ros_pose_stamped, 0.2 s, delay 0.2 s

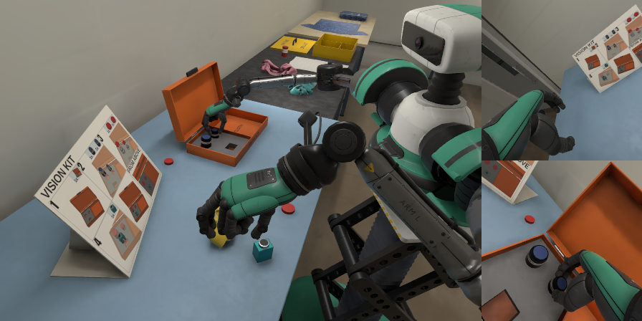R 546 -492 905, 0 0 -100, 100 -8 0, 24, tips 14 25 124, 24 62 126, 6 65 125, -10 43 56, -22 41 51. L 500 298 1178, 14 0 -99, -99 0 -14, 56, tips 15 -11 124, 24 -82 125, 6 -83 125, -10 -40 66, -21 -39 60. Base. Camera 530 645 1555, -7 -82 -57, -100 5 6
right_pose: {position: {x: 0.5457, y: -0.4916, z: 0.9050}, orientation: {x: -0.733, y: -0.680, z: -0.001, w: 0.000}}
right_gripper: {position: 0.0240}
right_thumb: {thumb_x: 0.0143, thumb_y: 0.0248, thumb_z: 0.1241}
right_index: {index_x: 0.0239, index_y: 0.0623, index_z: 0.1257}
right_middle: {middle_x: 0.0062, middle_y: 0.0654, middle_z: 0.1251}
right_ring: {ring_x: -0.0099, ring_y: 0.0430, ring_z: 0.0556}
right_little: {little_x: -0.0217, little_y: 0.0414, little_z: 0.0514}
left_pose: {position: {x: 0.5004, y: 0.2979, z: 1.1777}, orientation: {x: -0.704, y: 0.707, z: -0.049, w: 0.049}}
left_gripper: {position: 0.0561}
left_thumb: {thumb_x: 0.0149, thumb_y: -0.0112, thumb_z: 0.1243}
left_index: {index_x: 0.0239, index_y: -0.0819, index_z: 0.1252}
left_middle: {middle_x: 0.0064, middle_y: -0.0827, middle_z: 0.1254}
left_ring: {ring_x: -0.0102, ring_y: -0.0401, ring_z: 0.0657}
left_little: {little_x: -0.0211, little_y: -0.0393, little_z: 0.0598}
base: {forward: 0.0000, left: 0.0000, turn_left: 0.000}

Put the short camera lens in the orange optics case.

right_pose: {position: {x: 0.5457, y: -0.4917, z: 0.8946}, orientation: {x: -0.734, y: -0.680, z: 0.003, w: 0.001}}
right_gripper: {position: 0.0088}
right_thumb: {thumb_x: 0.0193, thumb_y: 0.0587, thumb_z: 0.1111}
right_index: {index_x: 0.0210, index_y: 0.0442, index_z: 0.1185}
right_middle: {middle_x: 0.0057, middle_y: 0.0501, middle_z: 0.1188}
right_ring: {ring_x: -0.0103, ring_y: 0.0425, ring_z: 0.0557}
right_little: {little_x: -0.0211, little_y: 0.0410, little_z: 0.0520}
left_pose: {position: {x: 0.5003, y: 0.2981, z: 1.1777}, orientation: {x: -0.704, y: 0.707, z: -0.049, w: 0.049}}
left_gripper: {position: 0.0560}
left_thumb: {thumb_x: 0.0149, thumb_y: -0.0115, thumb_z: 0.1241}
left_index: {index_x: 0.0239, index_y: -0.0825, index_z: 0.1252}
left_middle: {middle_x: 0.0063, middle_y: -0.0831, middle_z: 0.1254}
left_ring: {ring_x: -0.0102, ring_y: -0.0401, ring_z: 0.0655}
left_little: {little_x: -0.0216, little_y: -0.0394, little_z: 0.0593}
